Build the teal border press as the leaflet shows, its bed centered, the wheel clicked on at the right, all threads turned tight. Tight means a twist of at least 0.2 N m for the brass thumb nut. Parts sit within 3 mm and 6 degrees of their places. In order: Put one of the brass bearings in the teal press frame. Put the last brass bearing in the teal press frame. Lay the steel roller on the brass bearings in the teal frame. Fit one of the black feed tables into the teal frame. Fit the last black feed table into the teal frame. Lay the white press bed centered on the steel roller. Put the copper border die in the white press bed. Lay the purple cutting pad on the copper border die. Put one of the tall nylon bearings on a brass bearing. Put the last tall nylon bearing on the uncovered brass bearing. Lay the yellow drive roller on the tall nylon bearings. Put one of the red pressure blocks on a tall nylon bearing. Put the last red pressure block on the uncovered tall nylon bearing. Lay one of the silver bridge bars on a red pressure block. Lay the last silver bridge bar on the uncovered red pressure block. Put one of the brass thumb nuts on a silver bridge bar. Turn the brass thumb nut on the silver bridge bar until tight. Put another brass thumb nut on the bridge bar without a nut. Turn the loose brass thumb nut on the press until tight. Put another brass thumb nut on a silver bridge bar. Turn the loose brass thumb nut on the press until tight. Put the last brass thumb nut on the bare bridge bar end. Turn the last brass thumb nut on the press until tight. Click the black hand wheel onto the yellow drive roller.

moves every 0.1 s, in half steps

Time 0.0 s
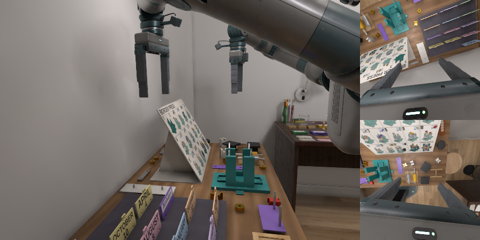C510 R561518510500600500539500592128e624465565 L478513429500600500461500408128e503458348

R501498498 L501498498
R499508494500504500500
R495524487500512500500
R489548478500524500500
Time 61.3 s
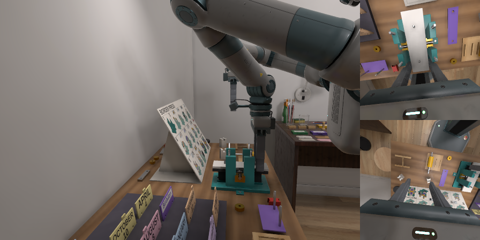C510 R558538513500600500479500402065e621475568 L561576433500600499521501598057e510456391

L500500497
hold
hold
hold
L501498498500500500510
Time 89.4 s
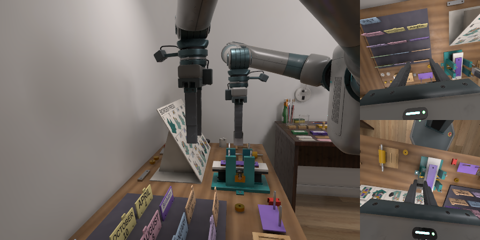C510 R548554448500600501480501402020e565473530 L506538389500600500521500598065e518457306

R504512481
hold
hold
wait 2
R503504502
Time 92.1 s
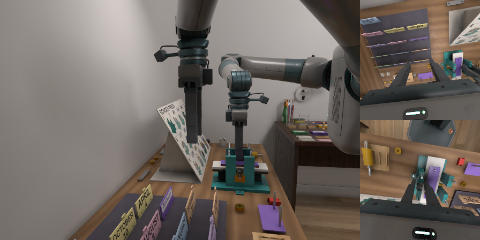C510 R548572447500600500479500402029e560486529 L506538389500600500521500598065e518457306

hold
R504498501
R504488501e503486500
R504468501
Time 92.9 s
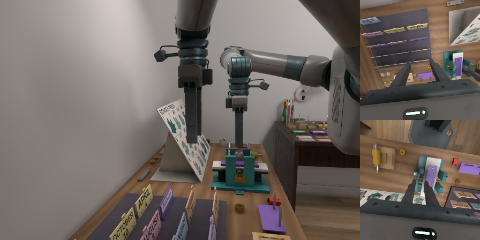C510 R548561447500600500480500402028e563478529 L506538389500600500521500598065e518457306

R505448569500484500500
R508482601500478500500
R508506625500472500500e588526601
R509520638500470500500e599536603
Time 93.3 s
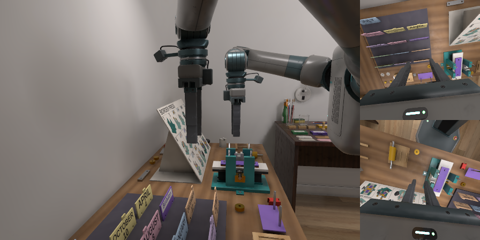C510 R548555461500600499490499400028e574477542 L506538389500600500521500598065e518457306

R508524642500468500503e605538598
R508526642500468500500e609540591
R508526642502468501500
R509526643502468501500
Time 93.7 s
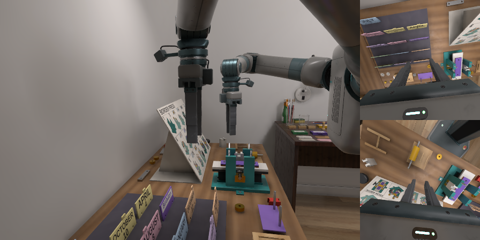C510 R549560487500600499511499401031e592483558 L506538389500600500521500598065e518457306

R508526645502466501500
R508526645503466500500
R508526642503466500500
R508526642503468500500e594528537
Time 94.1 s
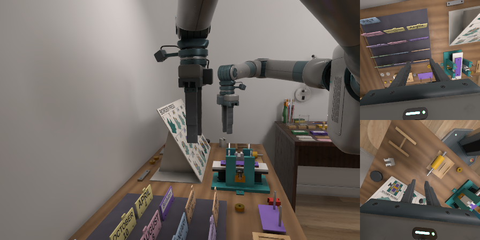C510 R550564511500600499529499404031e610490568 L506538389500600500521500598065e518457306

R508526642502468501500e593522531
R508526642502468501500
R507524637502468501500
R508524625502470501500
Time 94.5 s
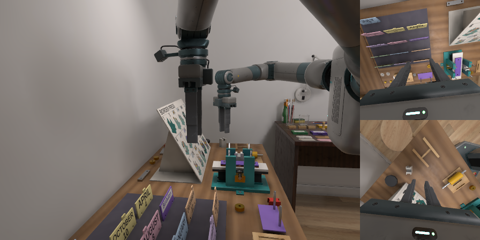C510 R551569533500600499546499411031e625493572 L506538389500600500521500598065e518457306

R505524601502476501500
R503528568502484501500
R502526538
hold
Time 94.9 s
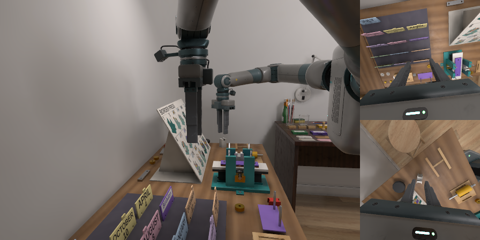C510 R551573545500600499554500416031e631497574 L506538389500600500521500598065e518457306

hold
hold
R501500498
hold
hold
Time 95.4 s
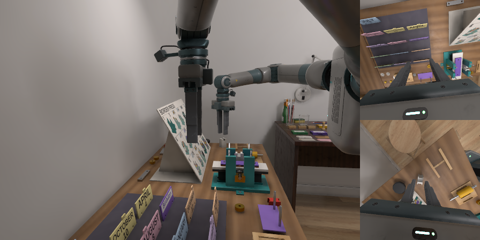C510 R551574545500600500554500416031e631497574 L506538389500600500521500598065e518457306

hold
hold
hold
R500498497
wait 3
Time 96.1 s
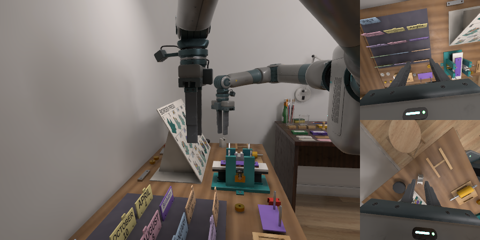C510 R551574545500600500554500416031e631497574 L506538389500600500521500598065e518457306

hold
R504512498500498500500
R504526498
R504540498
R503546500e491510499
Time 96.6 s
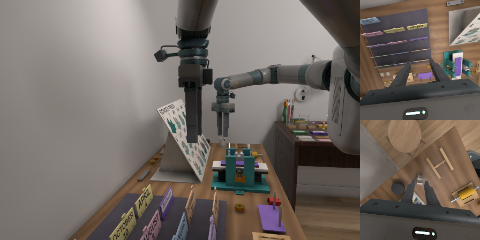C510 R551578545500600500554500416031e631499574 L506538389500600500521500598065e518457306

R503544500e493514500
R503538500e491514499
R503524500e496510499
hold
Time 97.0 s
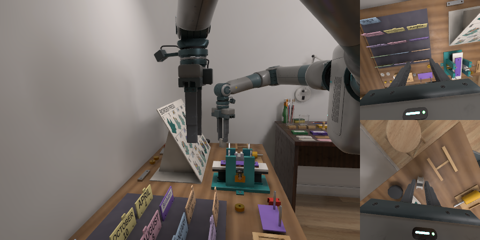C510 R551584545500600500554500416031e630500574 L506538389500600500521500598065e518457306

hold
hold
L501498498
R501498498500500500469
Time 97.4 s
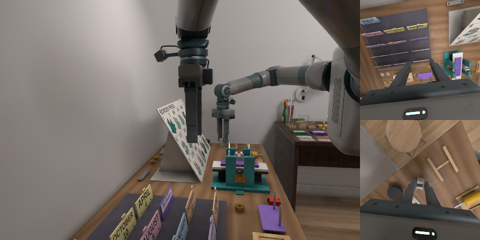C510 R551585545500600500554500416031e630501574 L506538389500600500521500598065e518458306

hold
hold
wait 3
R502478497
R502456494
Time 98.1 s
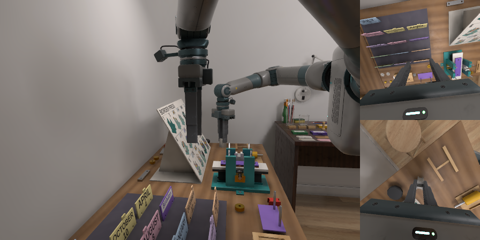C510 R551585545500600500554500416020e630500574 L506538389500600500521500598065e518458306

R504424483500502500500
R507406466500506500500
R510402434500512500500
R515414405501518498500e467460491
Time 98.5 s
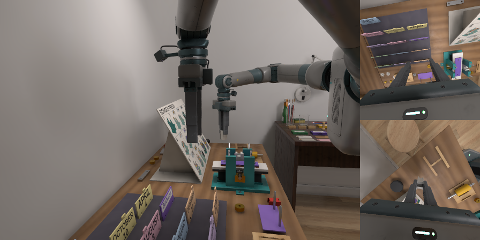C510 R552571541499600500552500414020e631496573 L506538389500600500521500598065e518458306

R518436381501522498500e452462488
R520454367501524498500e443464487
R521466361498526499500e431472481
R521470358498526499500e421472477
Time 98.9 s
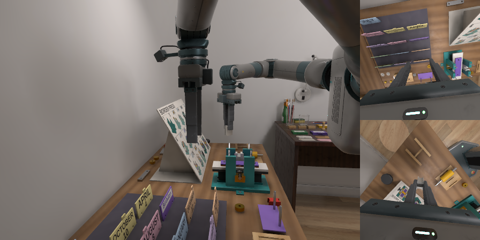C510 R555562520500600501540501409020e622490571 L506538389500600500521500598065e518457306

R518472359498526499500e408468467
R515474357498526499500e398466461
R508472356497526500500e392462451
R503472356497526500500
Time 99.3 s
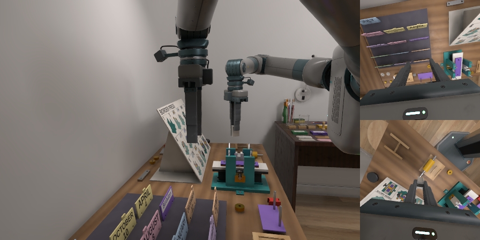C510 R557558497500600501526501404020e607484565 L506538389500600500521500598065e518457306

R498472357497526500500
R492472358498528499500
R485472360500528500500e377454404
R481472360500528500500
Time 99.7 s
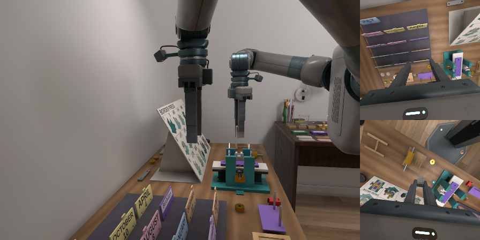C510 R556554474500600500511500401020e586477552 L506538389500600500521500598065e518457306

R474472360499526502500
R471472360497526500500
R467472362497526500500
R466474364497526500500e418466377
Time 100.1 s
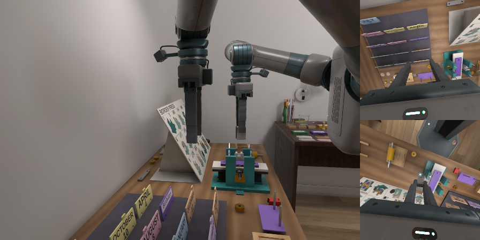C510 R551549451500600500496500400020e568470533 L506538389500600500521500598065e518457306

R467478369499524502500
R468488378499524502500
R477510401499520502500
R482532429499514502500
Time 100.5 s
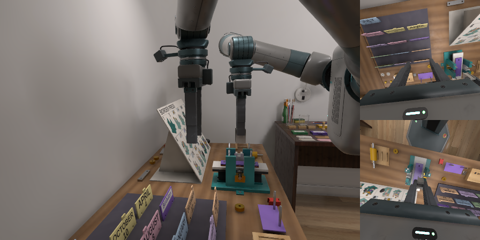C510 R545547431500600500483500402020e557466513 L506538389500600500521500598065e518457306

R491546460
R497546481
R500532493
hold
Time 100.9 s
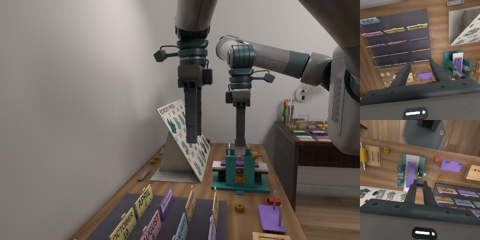C510 R543555426500600500480500402020e553470508 L506538389500600500521500598065e518457306

hold
hold
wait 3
R505498503
R504498505
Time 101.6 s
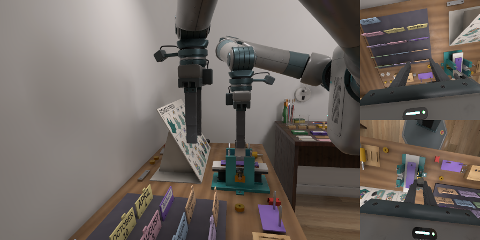C510 R544555426500600500480500402020e553470508 L506538389500600500521500598065e518457306

hold
hold
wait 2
R504504501500502500500
R503508502
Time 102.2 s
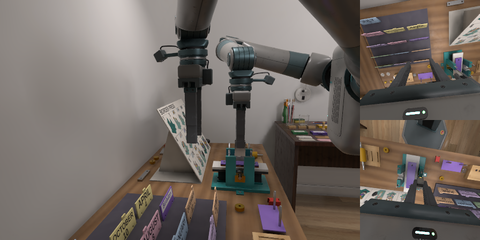C510 R544556426500600500480500402020e553470508 L506538389500600500521500598065e518457306

R503512502
R503510502
hold
hold
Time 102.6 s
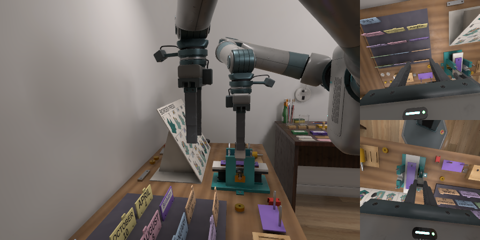C510 R544557426500600500479500402020e553472508 L506538389500600500521500598065e518457306

hold
hold
R502514501
R502530501
R503548500
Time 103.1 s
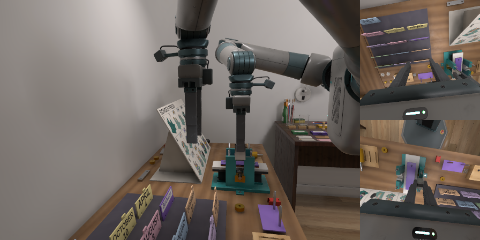C510 R544559426500600500479500402020e552473508 L506538389500600500521500598065e518457306

R503556500
R503556500
R503550502
R504538501
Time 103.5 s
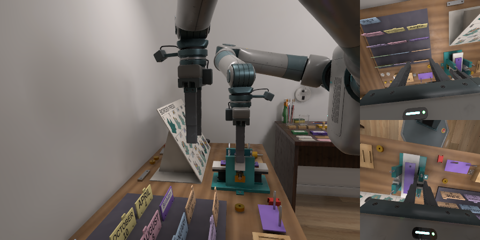C510 R544568426500600500479500402020e550479508 L506538389500600500521500598065e518457306

R504526501
R503514500
hold
hold
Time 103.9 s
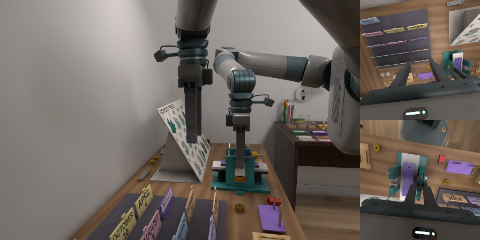C510 R544572426500600500479500402020e550481507 L506538389500600500521500598065e518457306

hold
R502500501500500500510
R502500501500500500508
hold
hold
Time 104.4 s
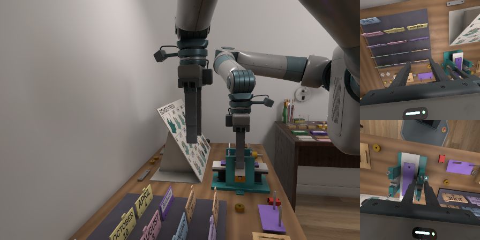C510 R544572426500600500479500402028e550481507 L506538389500600500521500598065e518457306

R503486502
R503466502
R500438510499496502500e517456514
R498410523499492504500
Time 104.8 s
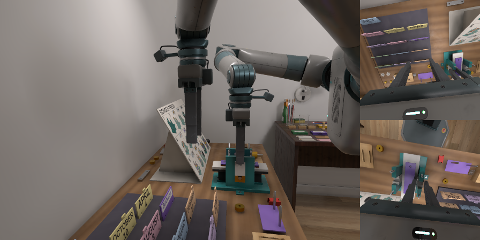C510 R544568426500600500479500402028e551479508 L506538389500600500521500598065e518457306

R493402551501482508500 L509500511500508500500
R486412586502472514500 L520504527500520500500
R480438616502462518500 L535512551500542500500
R476464635501454523500 L550520579500564500500
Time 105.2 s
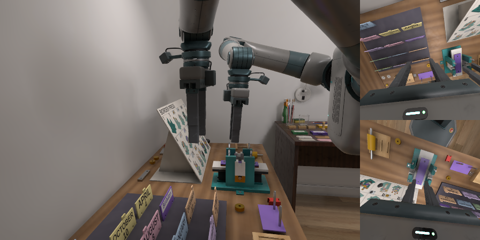C510 R541553440492600500496499400028e559469520 L509539393500600500534500594065e516457309

R475484644500450524500 L562524600500582500500e456490601
R477492645499450526500 L573528612500592500500e454490622
R475496644496450527500 L577528617502598501474e456494633
R476496642494450525500 L581530618503600500500e459506642
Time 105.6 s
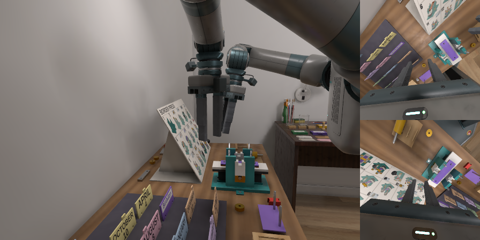C510 R537552461480598495521499402028e577474544 L518544409500600500572500570054e509455328

R476498642493448524500 L580532619501602498500e463512647
R477496640493448524500 L582532621501602498500e468518654
R477496640490448525500 L580532619501602498500e476524656
R479496639488448524500 L580530619503602500500e484528655
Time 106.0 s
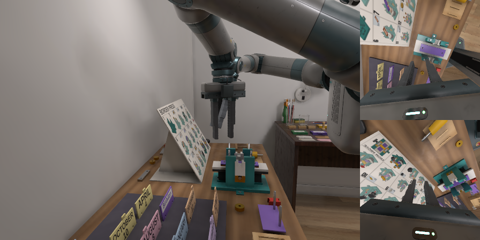C510 R532552487469593480552499414028e603484564 L532550431500600499599500512039e504456352

R480496637487448522500 L578530618503602500500
R480494637485448521500 L578532618503602500500
R480494637483450520500 L578532618503600500500
R481494635482450519500 L578532618501600498500
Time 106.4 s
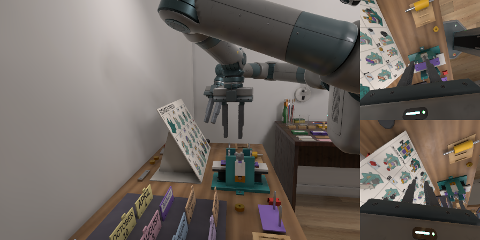C510 R528551510468587463574499433028e625494572 L545555451500600500590500456039e503462378

R481494635480448518500 L577530617500602500500e527548646
R482494634480448518500 L577530617502602501500e535548639
R483498632480448515500 L578530616503602500500e544548636
R485504629479450512500 L576530614503600500500
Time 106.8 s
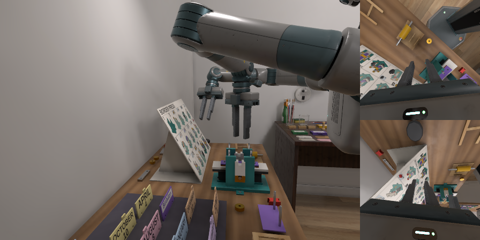C510 R525551532474579444590499457028e629501573 L557560471500600499551499414039e509469401

R488524618480454511500 L575530613503598500500
R490554601481460509500 L575532613503598500500
R493586576487468505500e421548474 L570540605503592500500
R498608545492480504500e437554478 L560554586502578501500
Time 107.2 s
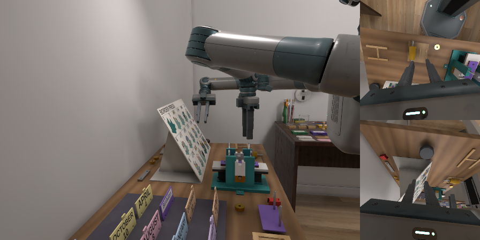C510 R524560549484571431597499477028e618507571 L568566489501600499500499400039e518478421

R501608520e455550483 L542562561502556501500
R502592504e476542488 L526562536502534501500
R501564498 L513548516
L505530503
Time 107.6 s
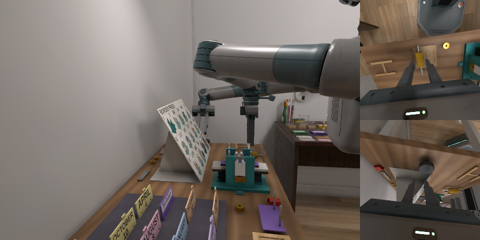C510 R524575551486570430598500480028e613514569 L573576496500600499480499402039e523487430

L501512498
hold
R502500497
hold
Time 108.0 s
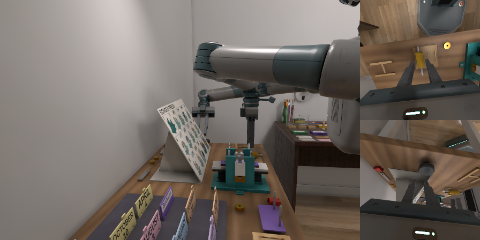C510 R523576551486571431598500480028e613515569 L573577496500600499479499402039e523488430

hold
hold
R501496496
R500496493 L500498497
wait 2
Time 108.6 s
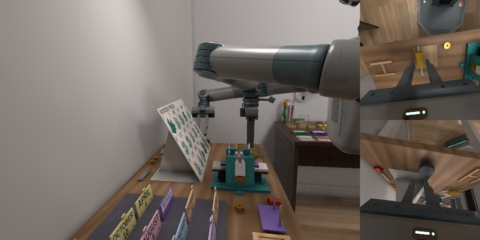C510 R523576551486571431598500480028e613515569 L573577496500600500480500402039e523488430

hold
L501500498
L502512497
L502528497500502500500
L502542497
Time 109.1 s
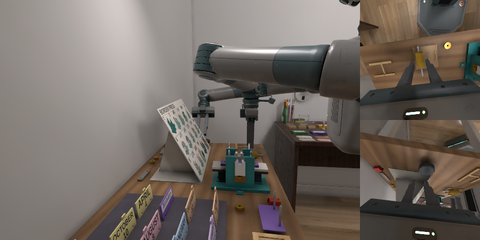C510 R523576550486571431598500480028e613515569 L573579496500600499479499402039e523489430

L501550498
L500548497
L501542496
L500526497
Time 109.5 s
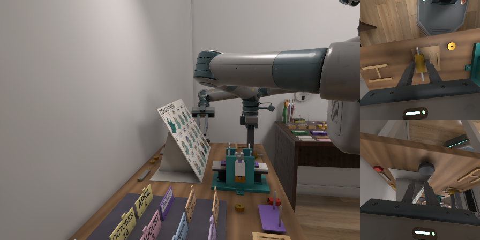C510 R523576550486571431598500480028e613515569 L573587496500600499479499402039e523494431

hold
hold
hold
L502498497501500498461
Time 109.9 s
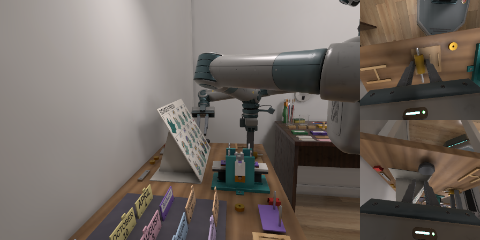C510 R523576550486571431598500480028e613515569 L573589496500600499479499402039e523495432

hold
hold
hold
hold
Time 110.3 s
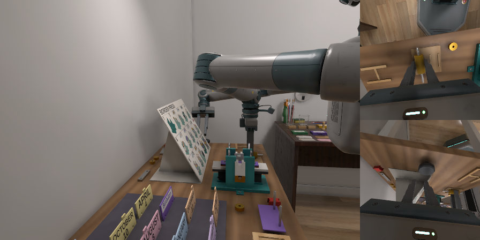C510 R523576550486571431598500479028e613515569 L573589496501600500479500402029e523495431

hold
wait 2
L501478496502502501500
L499456492502506501500
L490426476502518501500
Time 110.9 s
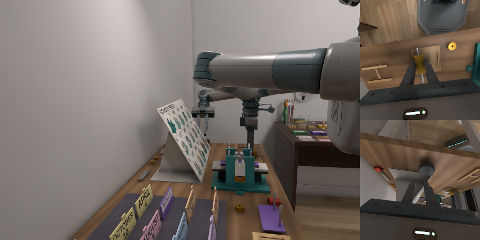C510 R523576550486571431598500480028e613515569 L573586495500600500478500403029e523494431

L481408455500532500500
L467406425500554500500
L457414401499572502500
L451424385499584502500e437452398
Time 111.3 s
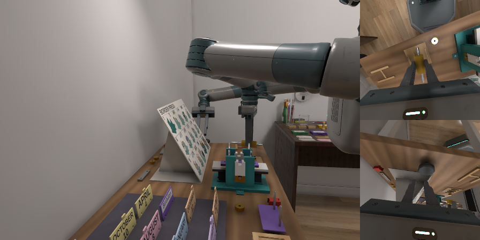C510 R523576550486571431598500480028e613515569 L568572486500600501454501411029e516485421

L448428378499588502500e439458389
L447432377497590500500e441466383
L447432377497592500500e443470375
L445434376497592500500
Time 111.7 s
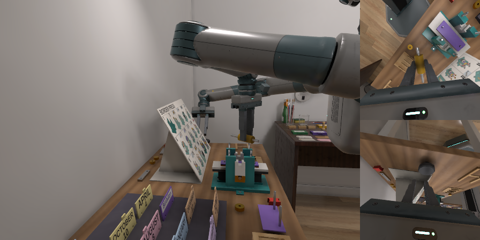C510 R523576550486571431598500480028e613515569 L561562469500600501421501439029e506478402

L445436376499592502500
L447444377499588502500
L451458382499584502500
L458490400497572500500e472518393
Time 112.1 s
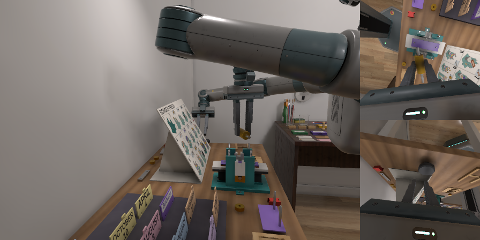C510 R523576550486571431598500480028e613515569 L552552450500600501401500486029e499476380

L466522420497560500500e479534419
L479548446497540500500e481544447
L487558469500524500500e486548471
L495556482500512500500
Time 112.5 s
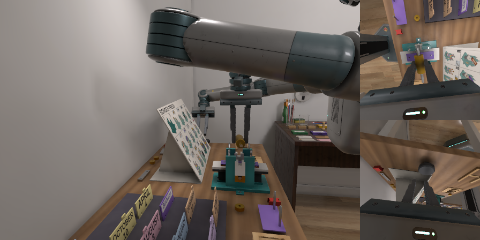C510 R523576550486571431598500479028e613515569 L546557437500600500402500519029e496482369

L499550492
L501532496
hold
hold
